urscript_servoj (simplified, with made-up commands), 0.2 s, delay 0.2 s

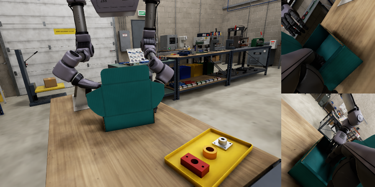R joints -7 -1 96 47 -89 -104, 330 -124 118, 15 20 -97, -18 97 17, 65, tips 15 7 125, 24 87 126, 5 87 126, -14 87 121, -37 88 109. L joints -13 -6 88 34 -62 -103, 319 126 37, 25 2 -97, -13 99 -1, 41, tips 15 -19 124, 23 -74 125, 5 -75 125, -13 -72 121, -33 -72 109. Torso joints 695. Base. Camera 1075 19 378, -95 8 -30, 11 99 -7
right: servoj([-0.1255, -0.0096, 1.6825, 0.8285, -1.5551, -1.8210])
right: rq_move(83)
right: set_thumb([0.015, 0.007, 0.125])
right: set_index([0.024, 0.087, 0.126])
right: set_middle([0.005, 0.087, 0.126])
right: set_ring([-0.014, 0.087, 0.121])
right: set_little([-0.037, 0.088, 0.109])
left: servoj([-0.2280, -0.1123, 1.5347, 0.6003, -1.0842, -1.7938])
left: rq_move(146)
left: set_thumb([0.015, -0.019, 0.124])
left: set_index([0.023, -0.074, 0.125])
left: set_middle([0.005, -0.075, 0.125])
left: set_ring([-0.013, -0.072, 0.121])
left: set_little([-0.033, -0.072, 0.109])
set_torso([0.695])
set_base([0.000, 0.000, 0.0000])

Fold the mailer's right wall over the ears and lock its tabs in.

right: servoj([-0.1256, -0.0093, 1.6812, 0.8287, -1.5537, -1.8223])
right: set_index([0.024, 0.086, 0.126])
right: set_little([-0.037, 0.089, 0.109])
left: servoj([-0.3352, -0.0994, 1.5842, 0.7485, -0.8642, -2.0549])
left: rq_move(220)
left: set_thumb([0.017, -0.044, 0.118])
left: set_index([0.022, -0.060, 0.122])
left: set_middle([0.005, -0.067, 0.123])
left: set_ring([-0.013, -0.070, 0.121])
left: set_little([-0.033, -0.071, 0.109])
set_base([0.000, 0.000, -0.0001])
